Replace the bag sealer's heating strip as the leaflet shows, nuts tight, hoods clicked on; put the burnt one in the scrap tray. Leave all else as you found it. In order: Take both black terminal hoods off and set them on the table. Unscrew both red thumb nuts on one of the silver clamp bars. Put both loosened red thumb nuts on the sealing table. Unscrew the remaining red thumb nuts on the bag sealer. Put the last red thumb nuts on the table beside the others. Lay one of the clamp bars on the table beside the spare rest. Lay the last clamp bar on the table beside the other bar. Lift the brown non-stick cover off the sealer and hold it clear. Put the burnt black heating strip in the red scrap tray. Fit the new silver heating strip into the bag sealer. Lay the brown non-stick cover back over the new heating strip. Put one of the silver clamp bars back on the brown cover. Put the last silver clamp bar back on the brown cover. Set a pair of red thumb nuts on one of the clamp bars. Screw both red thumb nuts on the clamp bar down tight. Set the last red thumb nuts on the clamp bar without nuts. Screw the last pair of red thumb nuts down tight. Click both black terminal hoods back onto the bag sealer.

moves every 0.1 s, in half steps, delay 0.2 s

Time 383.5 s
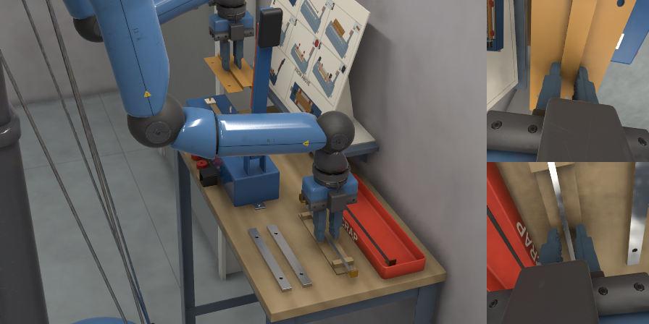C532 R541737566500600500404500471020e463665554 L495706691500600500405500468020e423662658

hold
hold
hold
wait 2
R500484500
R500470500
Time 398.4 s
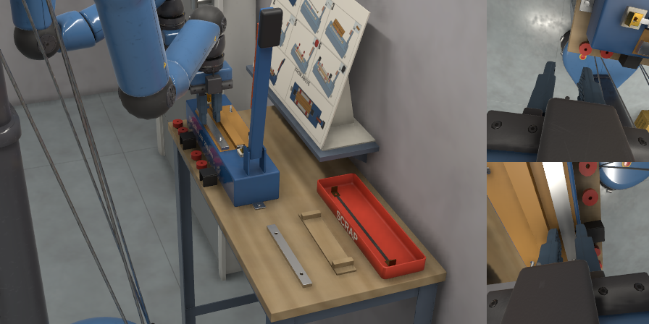C532 R483719651500600500405500468021e458662575 L460711688500600500532500405032e395665644

R506490432502500492500
R507496407503500490500
R507496396504500489500
R510498393502500488500
R514500395502500488500
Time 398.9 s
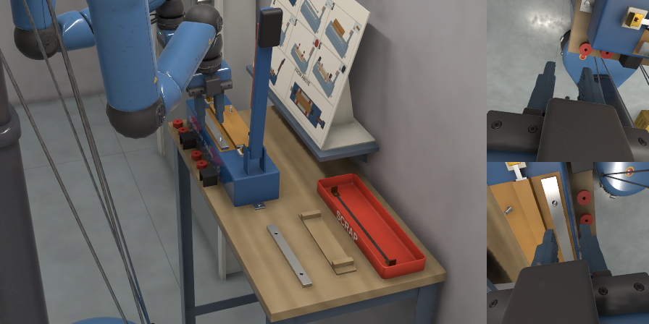C532 R484713635506600503405506468030e454665562 L460712688500600500532500405032e395665644

R520502396
R526506398
R530508400499500497500
R532508399
R534508400
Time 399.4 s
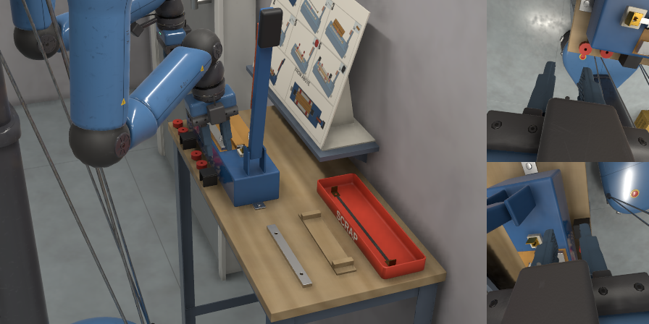C532 R489714606512599505406513469030e442664537 L460711688500600500532500405032e395665644

R534510400
R538512402499500502500
R544516407498500503500
R556528422497500505500
R570542434495500509500
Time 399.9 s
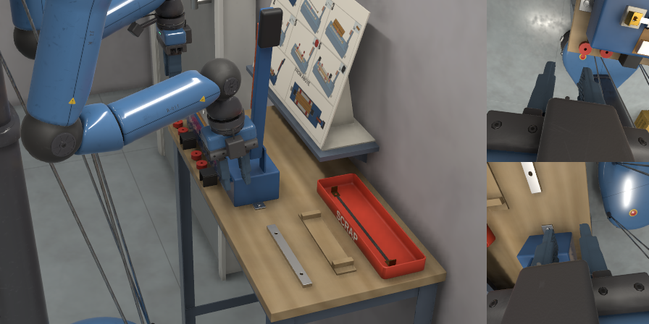C532 R498716581512599505406513469030e424660534 L460711688500600500532500405032e395665644

R577548442493500512500
R575546449493500512500
R562536460494500510500
R544524472496500507500
R521512487
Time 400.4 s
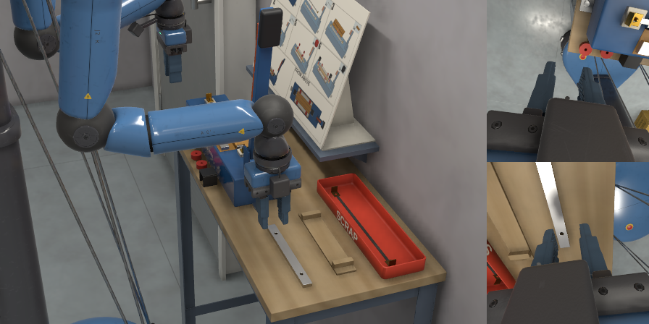C532 R517727562502600502405503468030e434664549 L460711688500600500532500405032e395665644

hold
hold
hold
R501522498
R501542498
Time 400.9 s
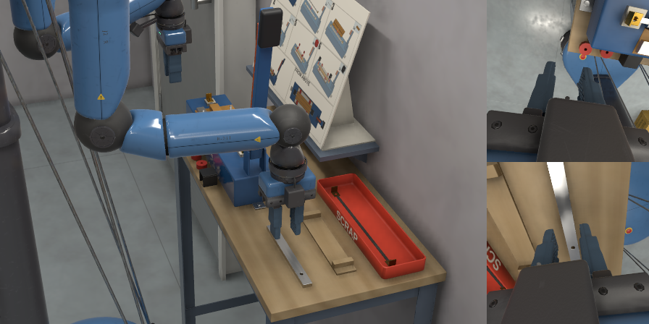C532 R521730560500600500405500468030e442665551 L460711688500600500532500405032e395665644

R500546500
R500538500
R498522499
hold
R499500502
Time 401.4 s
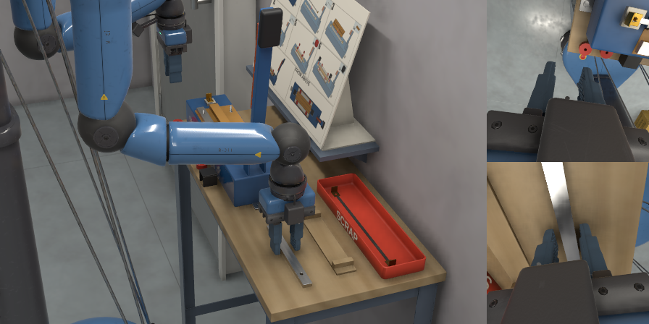C532 R521740559500600500405500468030e443665551 L460711688500600500532500405032e395665644

R500500500500500500478
R500500500
hold
hold
hold
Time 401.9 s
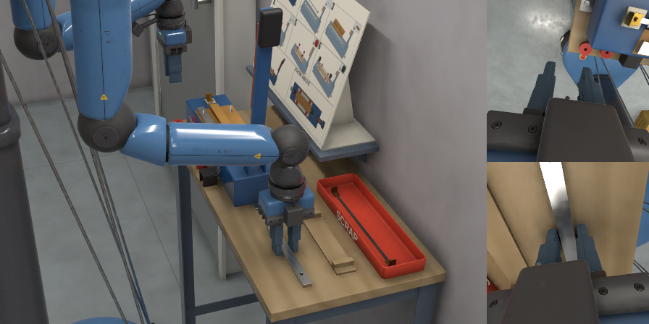C532 R521740560500600500405500468018e443665551 L460711688500600500532500405032e395665644

R500498500
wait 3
R500484500
R500466500
R498452499
R495446501
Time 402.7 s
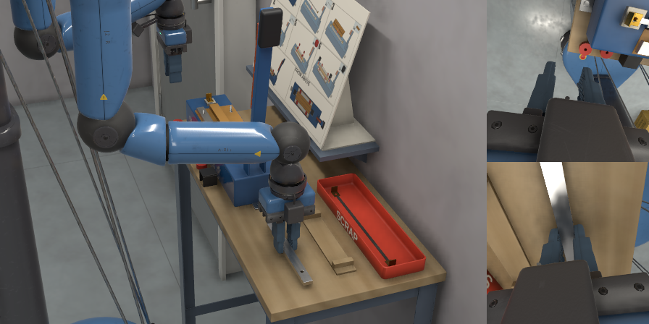C532 R521737560500600500405500468017e443665551 L460711688500600500532500405032e395665644

R474450517502500497500
R452458532502500492500
R434460543504500489500
R426458550505500487500
R427460560505500487500
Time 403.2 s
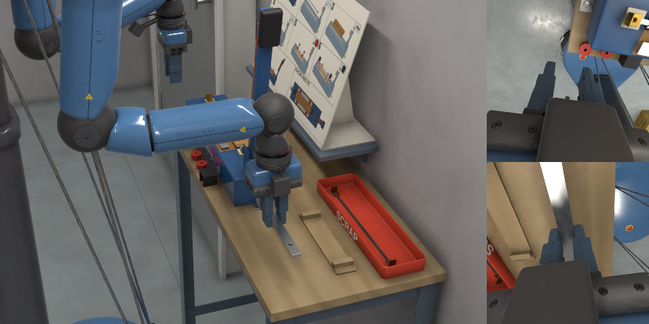C532 R514725564505600501405505468017e435664549 L460712688500600500532500405032e395665644

R435466569505500491500
R451478582503500495500
R464488595
R470492600
R469492602
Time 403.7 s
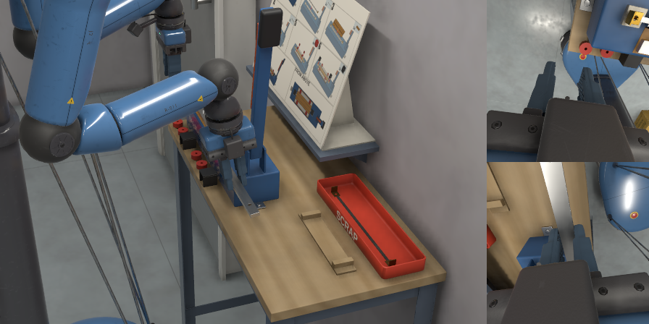C532 R496716583514599504406514469017e423660534 L460711688500600500532500405032e395665644

R468492601
R468490601
R474492602501500503500
R485494602500500504500
R506498602499500506500
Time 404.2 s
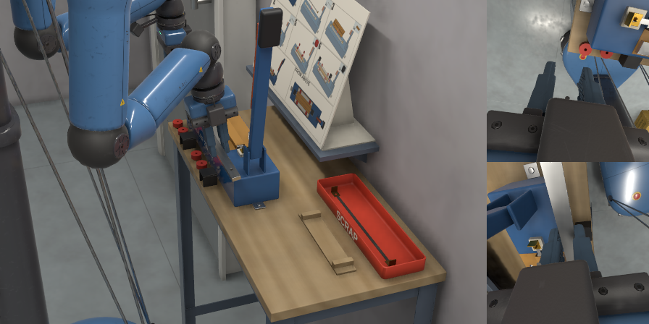C532 R488713610514599504406514469017e442664536 L460711688500600500532500405032e395665644

R525500602499500511500
R533502599499500511500
R534500598497500510500
R533500595497500510500
R530502589498500508500
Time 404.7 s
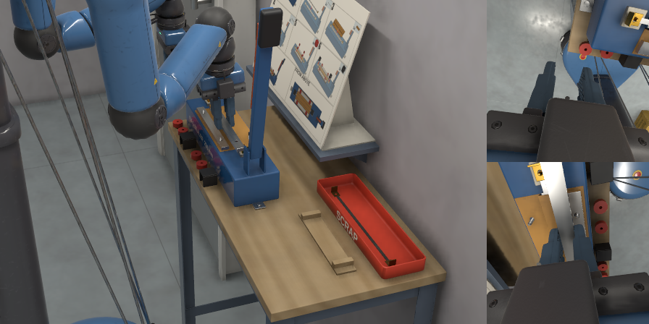C532 R491714635507600502405507469017e455665561 L460711688500600500532500405032e395665644

R522510566499500506500
R515514538
R505510515502500501500
hold
R498500499
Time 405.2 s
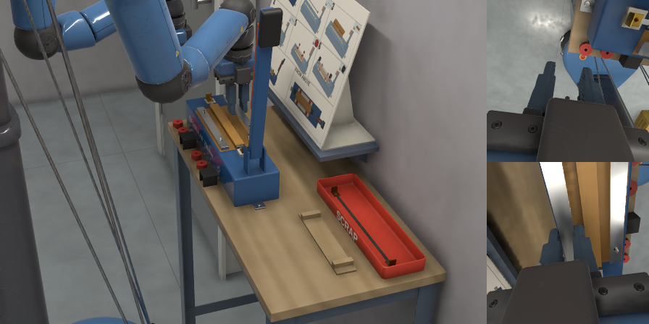C532 R498716655500600499405500469017e465659583 L460712688500600500532500405032e395665644

hold
R500502500
R500510500
R500520500
R500524500
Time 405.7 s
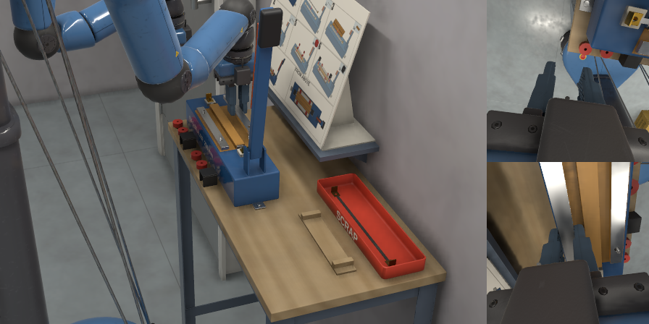C532 R498717656500600500405500469017e465659583 L460711688500600500532500405032e395665644

R500522500
R499512497
R500504500
R500500500
hold
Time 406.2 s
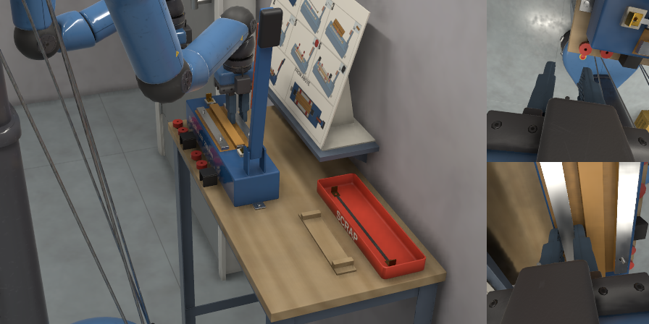C532 R498722656500600500405500469017e465659583 L460711688500600500532500405032e395665644

R500500500500500500510
R500500500500500500504
hold
hold
hold
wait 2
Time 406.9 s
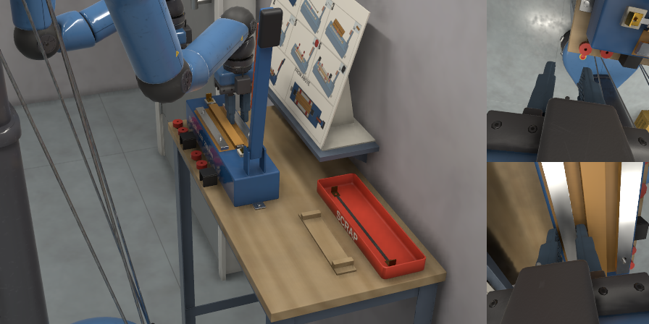C532 R498722656500600500405500468021e465659583 L460711688500600500532500405032e395665644

R500486500
R500472500
R500462500
R498462496500496500512
R489474487500476500500
R481492477500456500500
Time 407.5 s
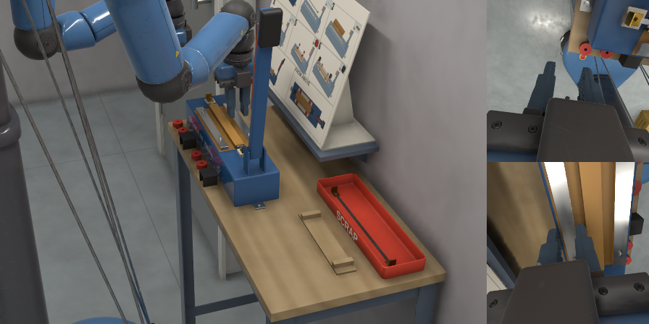C532 R498718656500600500405500469021e465659583 L460711688500600500532500405032e395665644

R473500471500442500500
R469500466499434502500
R470500464500430500500
R471500465500430500500
R470500464498430499500
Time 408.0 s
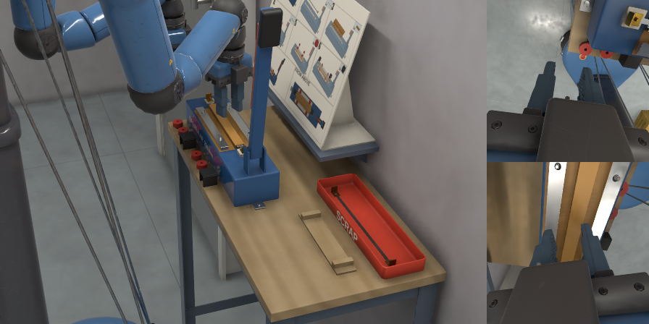C532 R494714650500600500422500437033e461662576 L460711688500600500532500405032e395665644

R469500466498430499500 L502500497
R469500466499432502500 L507502479
R470500464499432502500 L514506455
R470504464500430500500 L522510430
R471514465500434500500 L527518416
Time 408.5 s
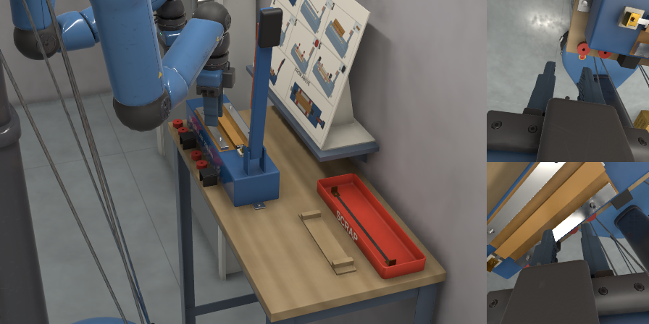C532 R485714641500600500478500402033e456664566 L461712687500600500532500405032e394665644

R481544477500456500500 L521548436
R492574491500480500500 L509578468
R498570499 L503576490
R500548500 L501556498
R500524500 L501528503
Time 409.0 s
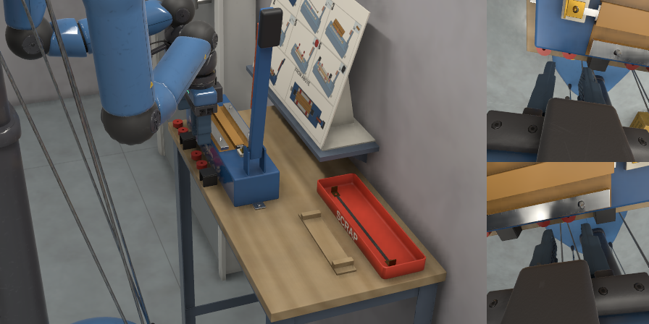C532 R479723633500600500531500405033e452665557 L466722670500600501532500405032e391665644

L500508500500500500500
hold
R500498500 L498498499
hold
hold
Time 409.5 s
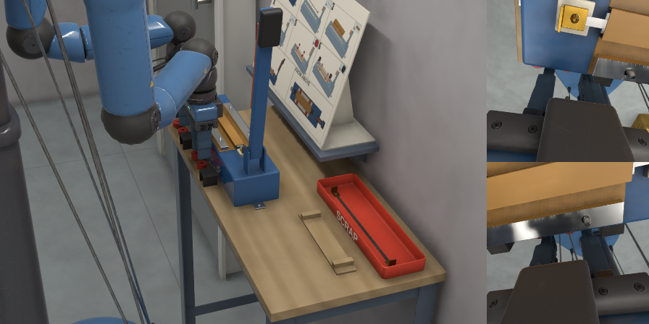C532 R478730633500600500531500405033e452665557 L466730670500600500531500405032e391665644

hold
hold
R500500500
hold
hold
R500520500500506500500 L500520500500502500500
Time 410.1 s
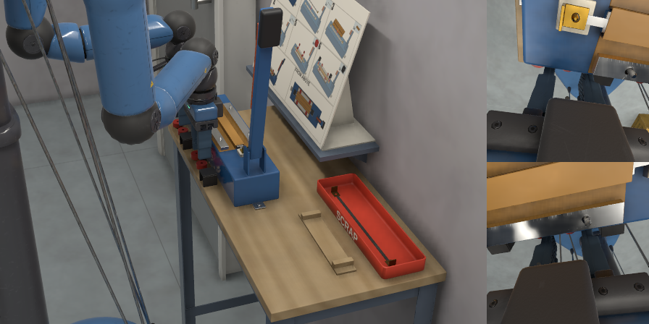C532 R479730633500600500531500405033e452665558 L466730670500600500532500405032e391665644

R498540499500512500500 L500540500500504500500
R498542499500510500500 L500542500
R500534500 L500534500
R500518500 L500518500
hold
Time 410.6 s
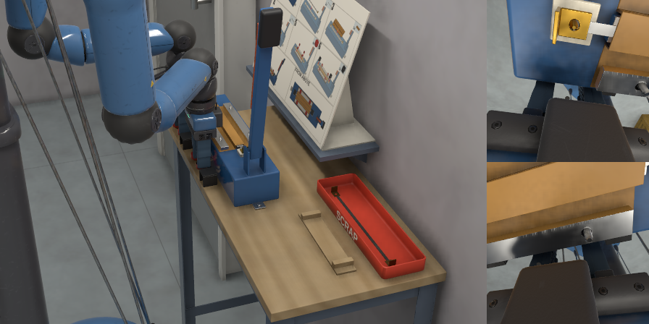C532 R478737633500600500526500403033e453665558 L466737670500600500530500405032e392665644

L498500499
R500500500500500500480 L498500499500500500481
R500500500
hold
hold
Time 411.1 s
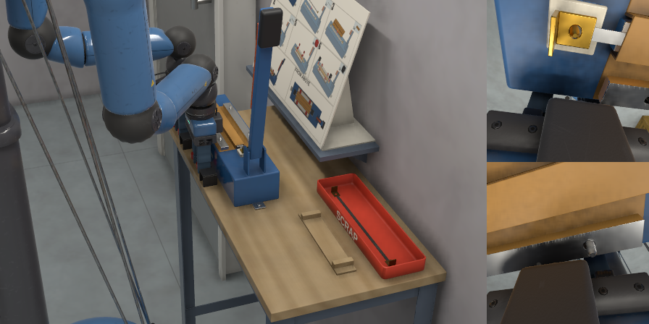C532 R478739633500600500525500403033e453665559 L466739670500600500530500405032e392665644

hold
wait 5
R499500497
hold
hold
hold
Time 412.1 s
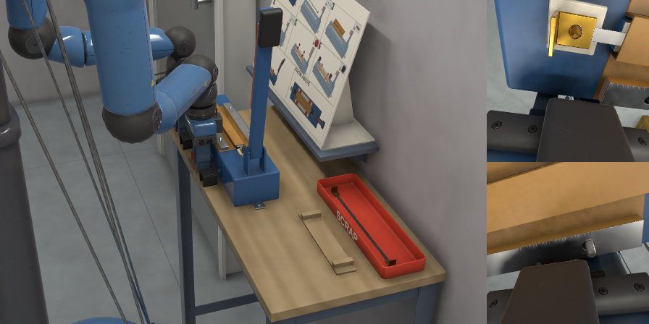C532 R478739633500600500525500403023e453665558 L466739670500600500530500405023e392665644

R500478500 L500478500
R500454500 L500454500
R500430500 L500430500
R498414499 L500414500
R500412500 L500412500
R500424500499496502500 L500424500
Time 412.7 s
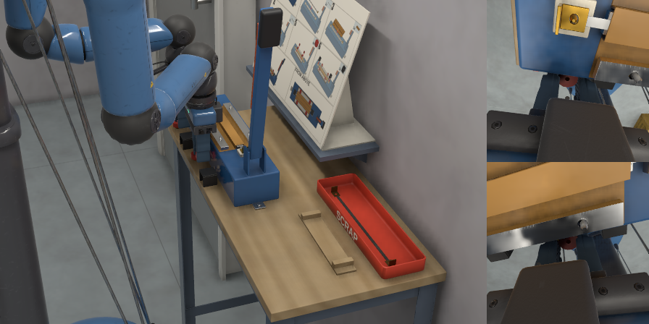C532 R478732633500600500525500403023e452665557 L466732670500600500530500405023e390665644

R503454502499476502500 L504454498499492502500
R506484501500452500500 L510484494499484502500
R510498499498434499500 L513498494500482500500
R511500497498428499500 L511500493500482500500
R510498499500426500500 L511498493500480500500
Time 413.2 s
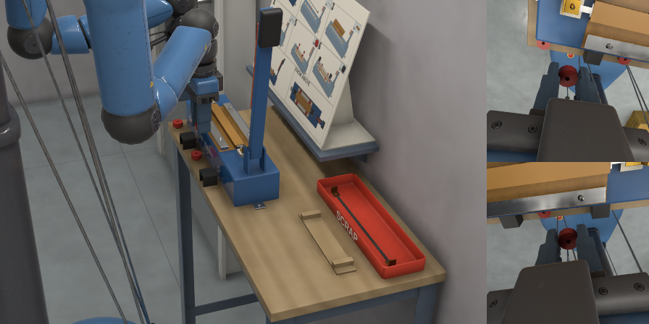C532 R479714633500600500538500407023e453665558 L466714669500600500534500406023e392665644

R508498498500424500500 L511498493500478500500
R508498498500424500500 L511498493500478500500
R510500499500424500500 L512498491500476500500
R510500499500424500500 L515498490500476500500
R510498499500424500500 L515500490498476499500
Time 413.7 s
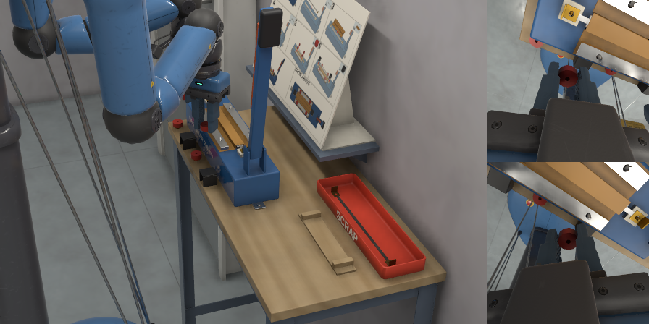C532 R482714632500600500592500460023e453665558 L470714667499600500553500415023e394665645

R510498499500424500500 L514500492498474499500
R508498498500422500500 L514498492501474498500
R509498496500422500500 L512496491501476498500
R511498497500424500500 L512498491500476500500
R510498499501424498500 L512500491499476502500
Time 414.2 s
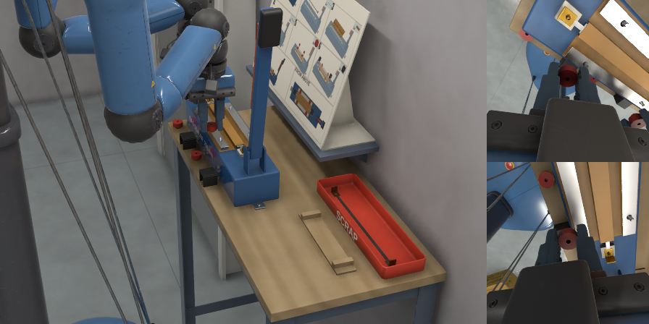C532 R484714632500600500595500531023e453665559 L474714665500600500572500430023e397666646

R510500499501424498500 L512500491500478500500
R510500499500424500500 L511500493500482500500
R508498498500424500500 L509502496500486500500
R508498498500424500500 L506504497500490500500
R508500498500430500500 L505504496500492500500
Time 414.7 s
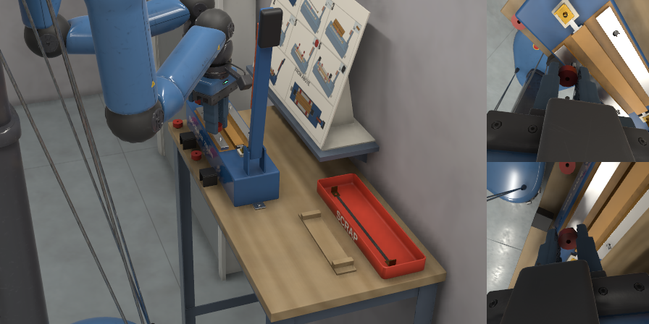C532 R487714631500600500556500583023e454665559 L477714663500600500584500446023e400666647

R507506500500446500500 L502504497500492500500
R504512500500464500500 L504504498500492500500
R501508498500482500500 L502502497500494500500
L501500498
R500500500
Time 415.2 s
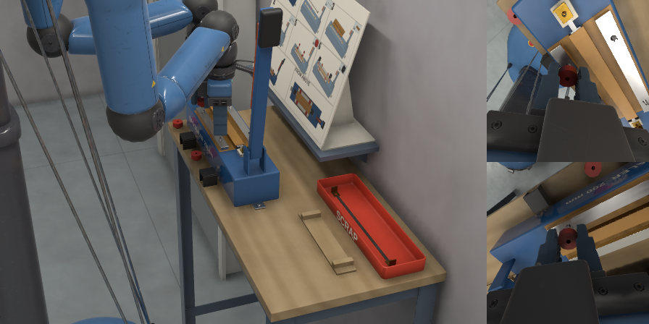C532 R489715631500600500496500600023e454665559 L479715662500600500589500455023e401666647

hold
L500500500
R500506500 L500508500
R498514499 L500514500
R498516499 L500516500
R500514500 L500516500
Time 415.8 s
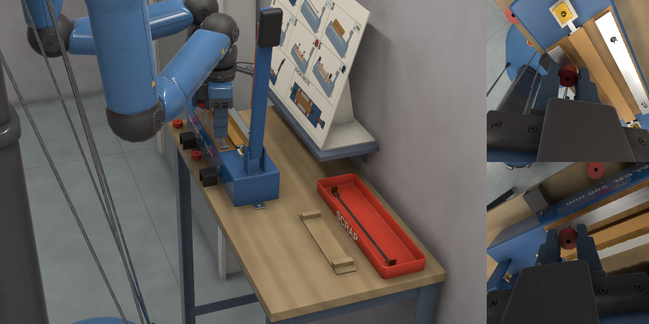C532 R489716631500600500494500600023e454665559 L479716662500600500590500456023e401666647

R500510500
hold
hold
R500504500500544500500 L499502502500546500500
R500504500500590500500 L499502502500592500500
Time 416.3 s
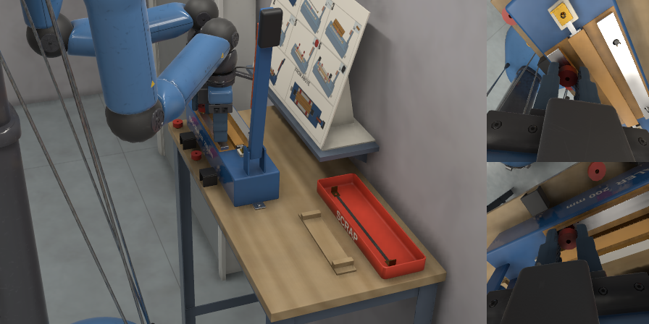C532 R489718631500600500494500600023e454665559 L479718661500600500590500456023e401666647

R500502500500606500500 L499502502500606500500
R501502498500608500500 L500502500500608500500
R501502498500608500500 L500502500500608500500
R501502498500608500500 L500502500500608500500
R501502498500610500500 L499502502500608500500
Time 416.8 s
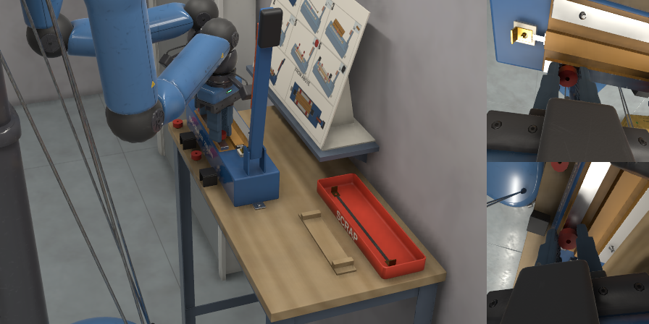C532 R489718631500600500562500578023e454665559 L479718661500600500537500407023e401666647

R501502498500610500500 L499502502500608500500
R501502498500608500500 L499502502500608500500
R499502497500608500500 L500502500500610500500
R499502497499608502500 L500502500500610500500
R499502497499608502500 L500500500500608500500
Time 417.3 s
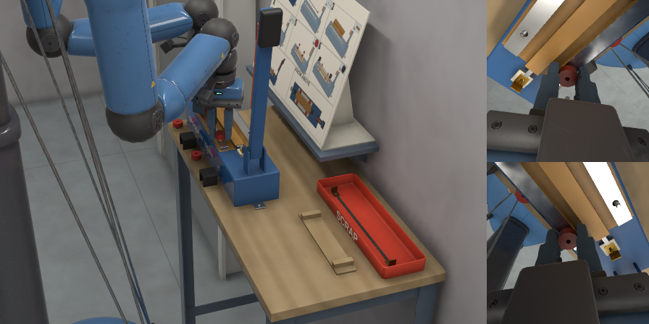C532 R489718631500600500598500478023e454665559 L479719662500600500432500426023e400666647

R498502499500608500500 L500500500500608500500
R498502499500610500500 L500500500500608500500
R498502499499610502500 L500500500500608500500
R498502499499608502500 L500500500500608500500
R498500499500608500500 L500500500500606500500
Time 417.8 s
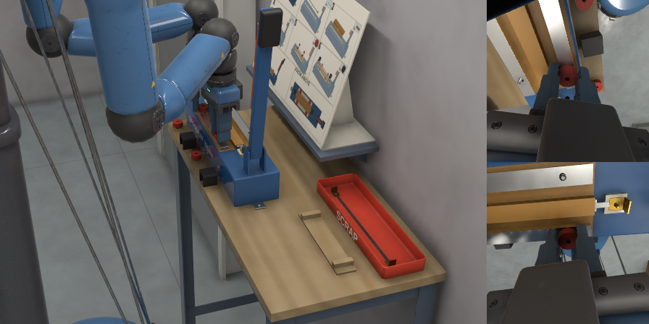C532 R489719631500600500532500405023e454665559 L479719662500600500402500520023e400666647

R498500499500600500510 L500500500500600500510
R498500499500562500506 L499500502500562500506
R500500500500522500500 L499500502500522500500
hold
hold
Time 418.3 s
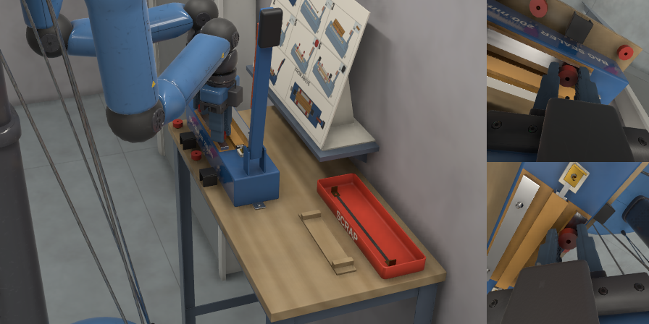C532 R489719631500600500457500410023e454665559 L479719662500600500444500583023e400666647

hold
R500500500500492500500 L501500498500492500500
R500500500500456500500 L501500498500454500500
R500500500500416500500 L500500500500414500500
R500500500500396500500 L498498499500396500500
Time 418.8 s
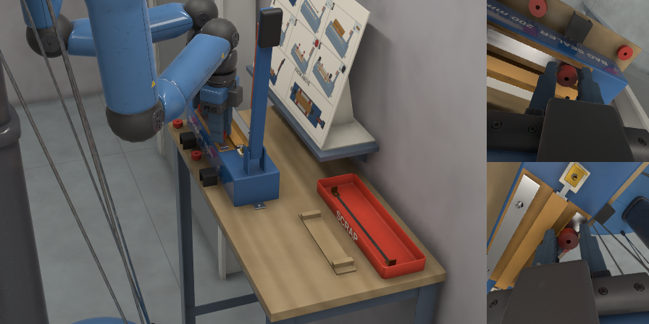C532 R489719631500600500462500408029e454665559 L479719662500600500439500579029e400666647

R498500499500392500500 L498498499500394500500
R498500499500392500500 L500500500500394500500
R500498500500392500500 L500500500500392500500
R500498500500394500500 L500500500500392500500
R500500500500394500500 L500500500500392500500
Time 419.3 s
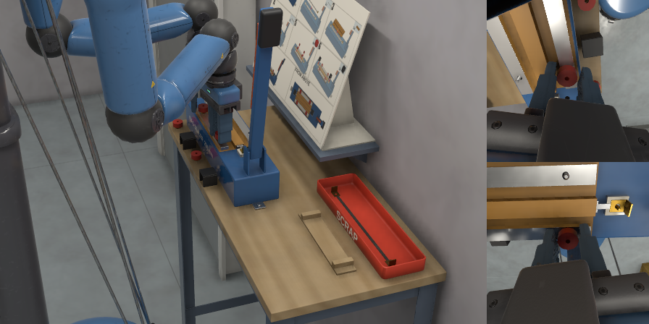C532 R489719631500600500555500417029e454665559 L479719662500600500400500494029e400666647

R500500500500392500500 L500500500500394500500
R500500500500392500500 L500500500500394500500
R500500500500394500500 L500500500500392500500
R500500500498394499500 L500500500500392500500
R500500500498392499500 L500500500500394500500
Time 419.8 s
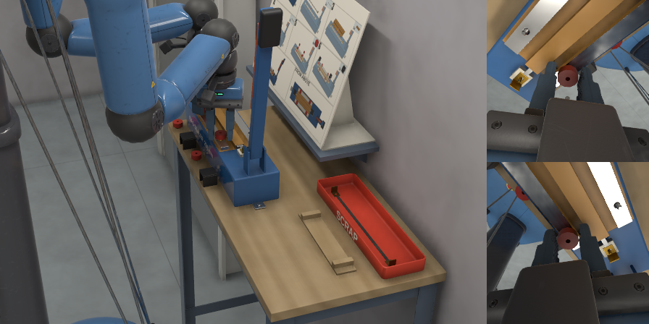C532 R489719631500600500600500503029e454665559 L479719662500600500453500412029e400666647

R500498500500392500500 L500498500500394500500
R500498500500394500500 L500498500498392499500
R500500500500394500500 L500500500498392499500
R500500500500392500500 L498500499500392500500
R500500500500400500500 L498500499500400500500
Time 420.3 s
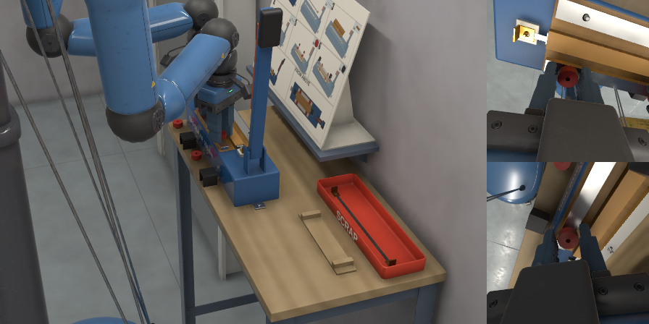C532 R489719631500600500550500587029e454665559 L479719662500600500550500414029e400666647

R500500500500438500500 L500500500500438500500
R500500500500478500500
hold
R500498500500500500484 L500500500500500500484
hold
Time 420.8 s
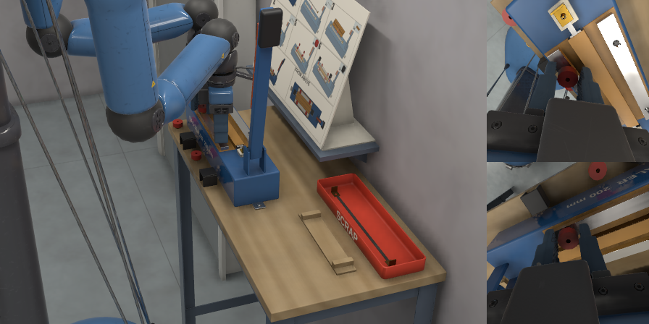C532 R489719631500600500493500600029e454665559 L479719662500600500590500456029e400666647

hold
hold
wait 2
R498500499500508500500 L498498499500508500500
R498500499500546500500 L498498499500546500500
R498500499500586500500 L498498499500586500500
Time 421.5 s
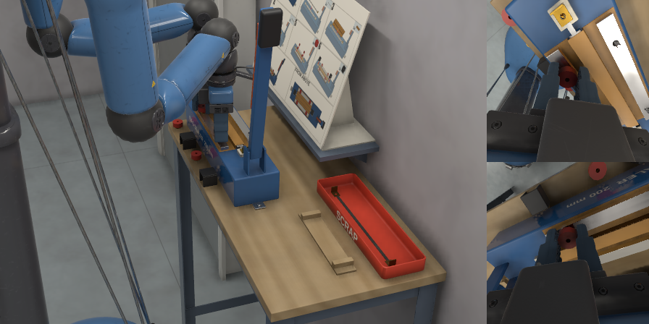C532 R489719631500600500493500600023e454665559 L479719662500600500590500456023e400666647

R498500499500604500500 L498498499500604500500
R500500500500606500500 L498498499500606500500
R500500500500608500500 L498498499500606500500
R500500500500608500500 L497498501500608500500
R500500500500606500500 L497498501500608500500
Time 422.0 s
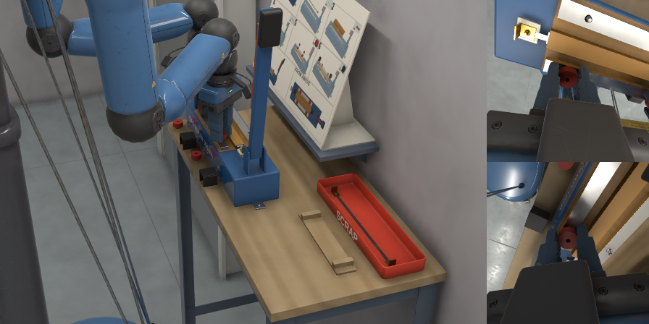C532 R489719631500600500563500578023e454665559 L479719662500600500536500407023e400666647

R500500500500606500500 L497498501500606500500
R500500500500608500500 L497498501500606500500
R500500500500608500500 L497498501500608500500
R500500500500608500500 L497498501502608501500
R500500500500608500500 L499498502502608501500
